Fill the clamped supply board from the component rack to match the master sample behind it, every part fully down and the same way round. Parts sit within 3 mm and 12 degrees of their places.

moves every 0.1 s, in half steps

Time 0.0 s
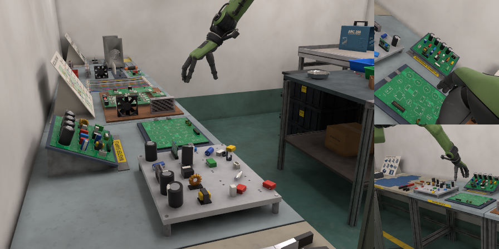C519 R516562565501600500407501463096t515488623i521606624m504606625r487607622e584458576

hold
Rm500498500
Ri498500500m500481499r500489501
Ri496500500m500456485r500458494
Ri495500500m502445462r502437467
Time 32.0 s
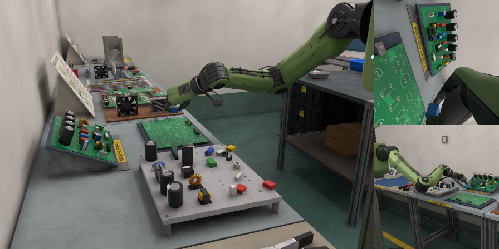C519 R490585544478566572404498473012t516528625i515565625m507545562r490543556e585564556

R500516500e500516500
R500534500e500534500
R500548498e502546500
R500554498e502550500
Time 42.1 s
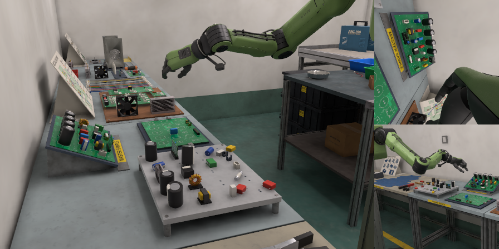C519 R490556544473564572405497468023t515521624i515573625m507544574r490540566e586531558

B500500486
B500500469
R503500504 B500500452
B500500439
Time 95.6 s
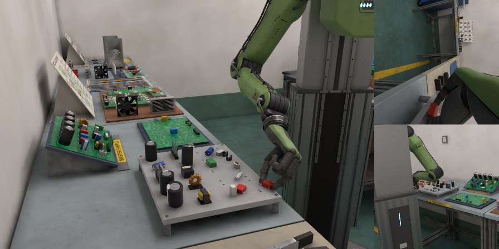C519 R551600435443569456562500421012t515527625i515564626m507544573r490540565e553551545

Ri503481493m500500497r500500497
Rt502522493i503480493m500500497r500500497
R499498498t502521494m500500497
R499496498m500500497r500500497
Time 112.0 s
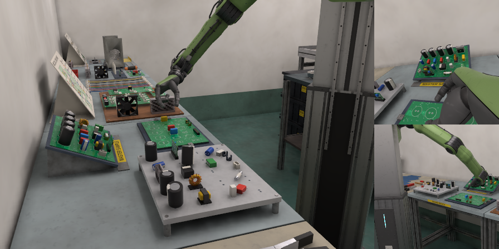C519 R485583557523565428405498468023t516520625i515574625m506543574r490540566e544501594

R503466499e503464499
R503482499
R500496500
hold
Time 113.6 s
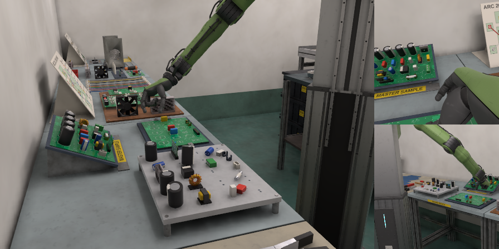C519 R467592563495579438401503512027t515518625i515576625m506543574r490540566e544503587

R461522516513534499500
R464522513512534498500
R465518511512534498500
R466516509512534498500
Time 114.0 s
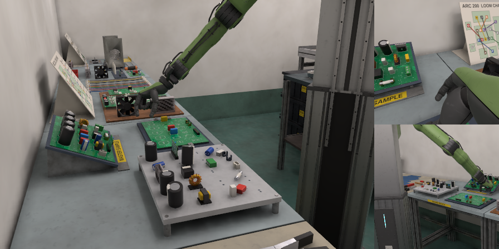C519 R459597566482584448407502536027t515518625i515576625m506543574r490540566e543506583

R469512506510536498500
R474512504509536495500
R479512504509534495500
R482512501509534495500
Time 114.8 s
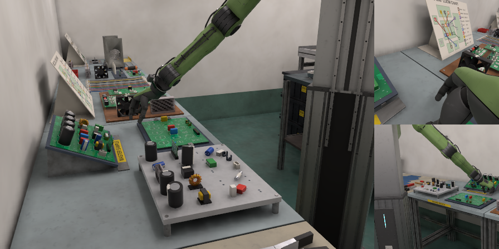C519 R451602567468591472436501576027t515518625i515576625m506543574r490540566e539512569

R503504477507534490500
R506502472507534490500
R509500465506534487500
R515500461506532487500
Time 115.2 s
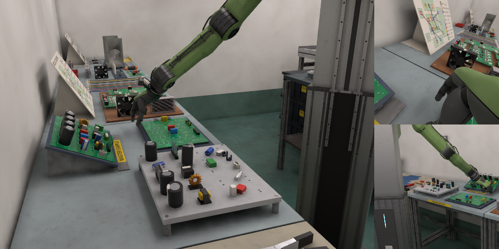C519 R452602562470594484456502590027t515518625i515576625m506543574r490540566e536514560

R523498453505532485500
R526496444505530483500
R531492433504528480500
R532486427503528477500
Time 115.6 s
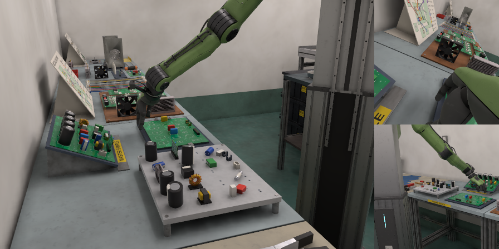C519 R457602551479597492477503597027t515518625i515576625m506543574r490540566e533515549

R536480422503526477500
R539474419504524476500
R539470419504520476500
R537466420501516477500
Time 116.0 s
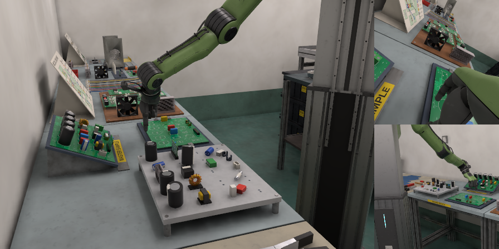C519 R466597535494600497495503600027t515518625i515576625m506543574r490540566e531514535

R534462421501514477500
R533458423501512477500
R533454425501510478500
R534452426501510478500
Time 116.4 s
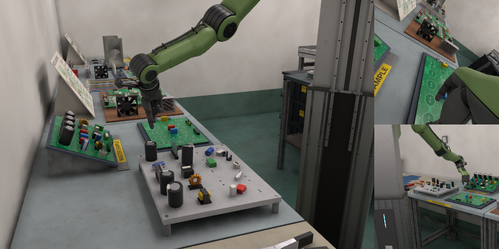C519 R473588518510599498504502600027t515518625i515576625m506543574r490540566e529511524

R533454434502508481500
R530460445501504483500
R523472462501502487500
R515480476501502492500
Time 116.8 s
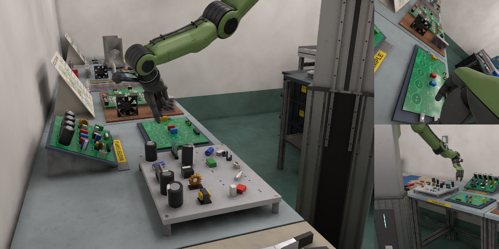C519 R480580507522598498508500600027t515518625i515576625m506543574r490540566e528509517

R507490488
hold
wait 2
R500500500
hold
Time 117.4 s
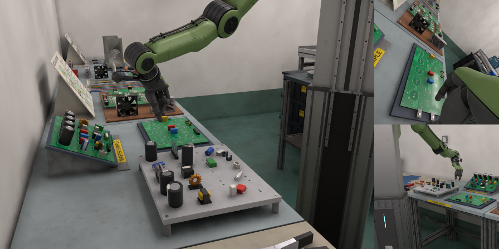C519 R481579505523597498509500600027t515518625i515576625m506543574r490540566e528508516

B500500508
B500500524
R501500498 B500500542
R503500495 B500500556
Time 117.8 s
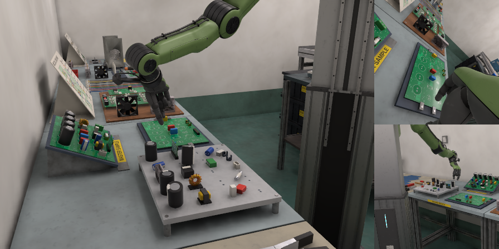C519 R482579497523597499503500600027t515518625i515576625m506543574r490540566e529508510

R503500495500500500500 B500500565
R502498497 B500500571
B500500571
B500500567
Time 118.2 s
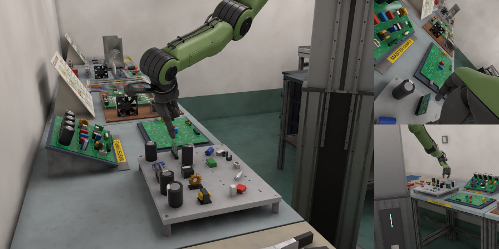C519 R492579467523597504483500599027t515518625i515576625m506543574r490540566e534508489

B500500557
B500500544
R499500501 B500500526
hold
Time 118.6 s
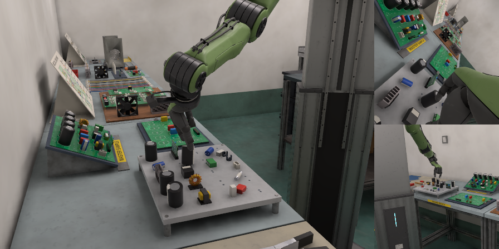C519 R501579449522597507470500596027t515518625i515576625m506543574r490540566e540508477

R496500504
hold
R500500500
hold
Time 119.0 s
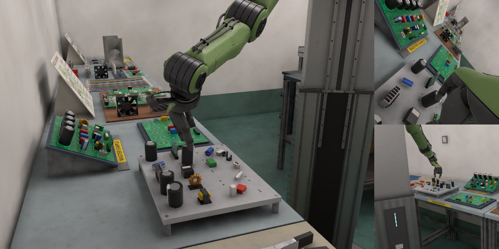C519 R500579449522597507470500596027t515518625i515576625m506543574r490540566e540508477

hold
hold
hold
R500506500e500506500
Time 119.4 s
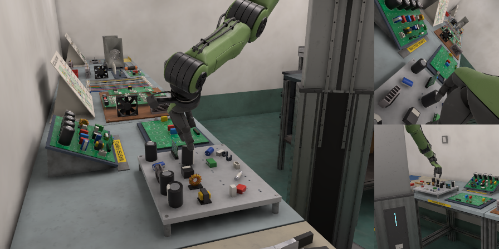C519 R500579449522597507470500596027t515518625i515576625m506543574r490540566e540508477

R500520500e500520500
R500538500e501534499
R500550500e500542497
R500552497e501542496
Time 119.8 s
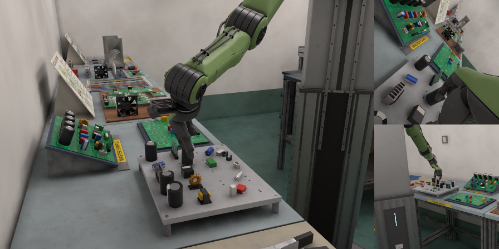C519 R500586450522597507471500596027t515518625i515576625m506543574r490540566e540514477

R500550497e500544497
R500544500e500546500
R500532500e500548506
hold
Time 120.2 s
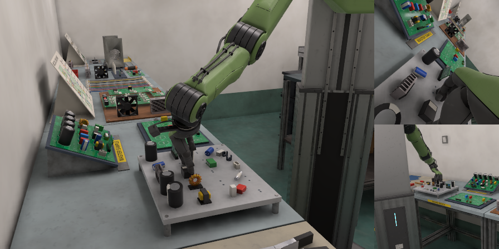C519 R500595449522597507471500596027t515518625i515576625m506543574r490540566e540524477

R500502500
hold
hold
hold
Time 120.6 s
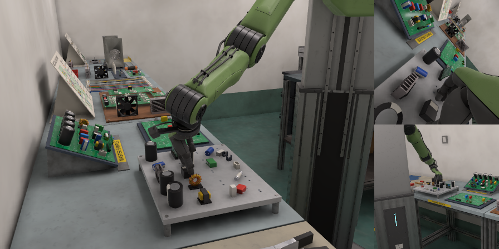C519 R500595449522597507470500596027t515518625i515576625m506543574r490540566e540525477

hold
R500504503
R501510504
R501512504
R501512504501502499500
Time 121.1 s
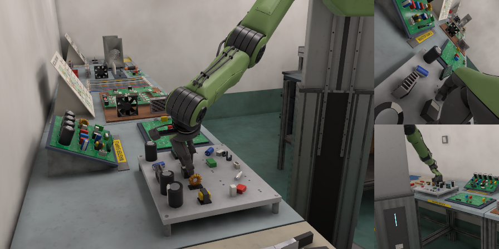C519 R500597450522597507470500596027t515518625i515576625m506543574r490540566e540525477

R501512504
R501510501
R501508501500500500500
R501506501
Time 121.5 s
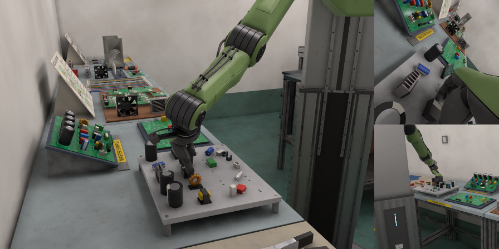C519 R501599451523597507471500596027t515518625i515576625m506543574r490540566e540524476

hold
hold
Rt500502500i500499500
Rt500506500i500495500
R500500500500500500500t500506500
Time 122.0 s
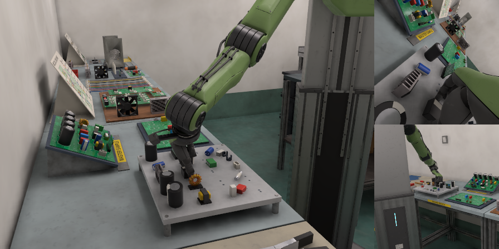C519 R501599451523597507472500596023t515521625i515573625m506543574r490540566e540524476

Rt500506500i500495500
Rt500505500i499495500
Rt500505500i499495500
Rt500502500i500498500
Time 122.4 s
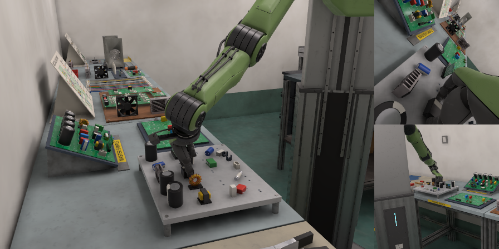C519 R501599451523597507472500596016t515526625i515570626m506543574r490540566e540524476

Rt500507498i501493498r500500499
Rt501515496i502485496m500500497r500500497
Rt502520494i503480494
Rm500500497r500500497
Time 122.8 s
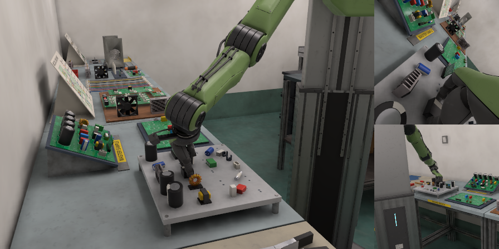C519 R501599451523597507472500596014t515527624i516568625m506543571r490540563e540524476

Rt502520494i503480494m500500497r500500497
Rm500500497
R501498499m500500497r500500497
R501490499m500500497r500501497e500492500
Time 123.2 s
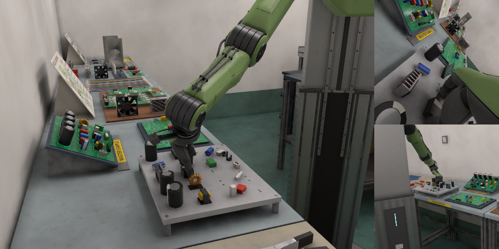C519 R501599450523597507472500596014t515527624i516568625m506543568r490540560e540524476

R500474500e500476500
R500456500m500500497r500501498e500462503
R501446501e500458506
R501446501m500501498r500501498e500456506
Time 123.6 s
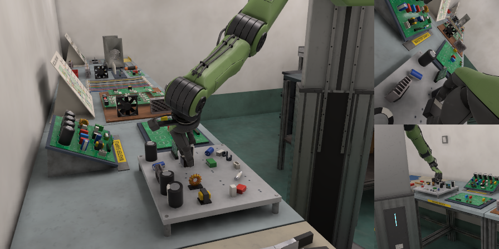C519 R501590450523597507471500596014t515527624i516568625m506543564r490542557e540517476

R501448501e500456503
R500456500e499452499
R500470500m500501499r500501499e500454494
hold
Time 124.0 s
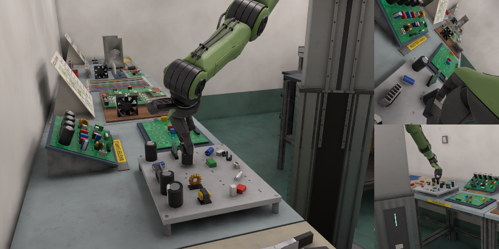C519 R501582450523597507472500596014t515527624i516568625m506545563r490543556e540507476

hold
hold
hold
hold
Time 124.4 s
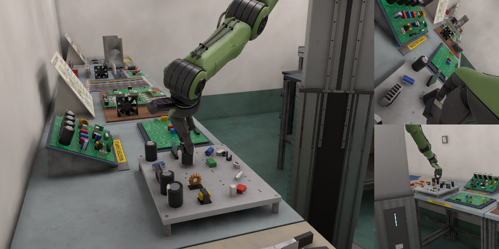C519 R501582450523597507472500596015t515527624i516568625m506545563r490543555e540507475

R487498515501500501500
R473496535504500504500
R455494560508496506500
R445492576510494507500
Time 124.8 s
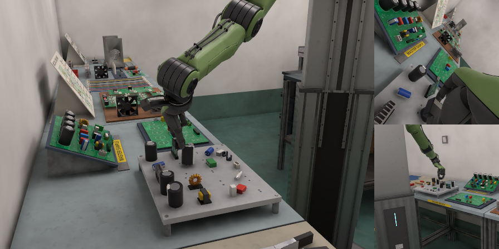C519 R494581459520597511470496595015t515527624i516568625m506545563r490543555e538508480

R438488585510490507500
R439484584511484506500
R448486578510476504500
R455492571508470503500
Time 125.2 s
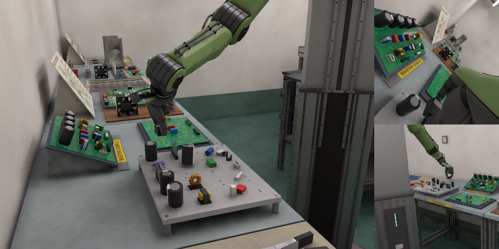C519 R482579476514597520458488590015t515527624i516568625m506545563r490543555e532511495

R462498562507466499500
R468502553507464496500
R477508542506462494500
R485514534506460494500
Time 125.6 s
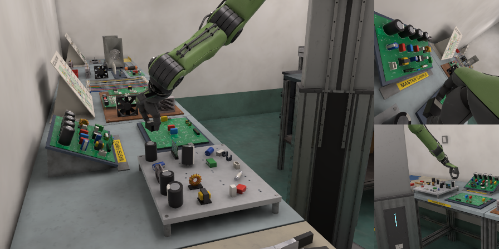C519 R475580487511595528435486575015t515527624i516568625m506545563r490543555e530513508

R491516528504462493500
R494516523504462493500
R500516517503462492500
R503518514503462492500
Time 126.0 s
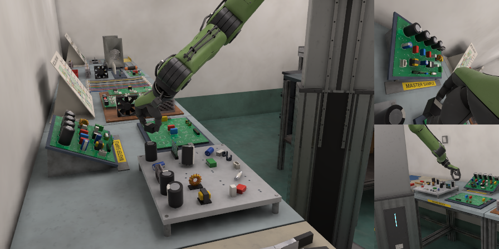C519 R474583492508594533416488554015t515527624i516568625m506545563r490543555e531514519

R503518514503462492500
R501518513503462492500
R504520510504462490500
R506520509504462490500
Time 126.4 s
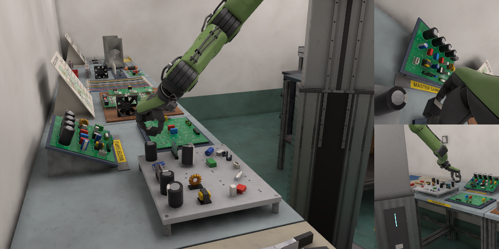C519 R475587495504593538404493528015t515527624i516568625m506545563r490543555e531514528

R507522510503462492500
R508522511503462492500
R511522511503462492500
R510518510503462492500
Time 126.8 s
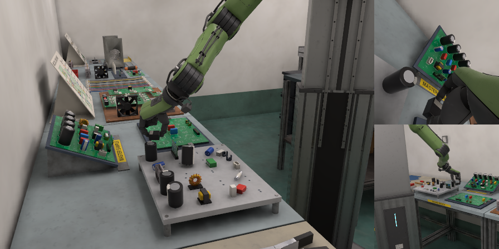C519 R476592497499591540400499500015t515527624i516568625m506545563r490543555e532513536

R508518511502460493500
R508518511502460493500
R508518511502462493500
R507516510503462494500
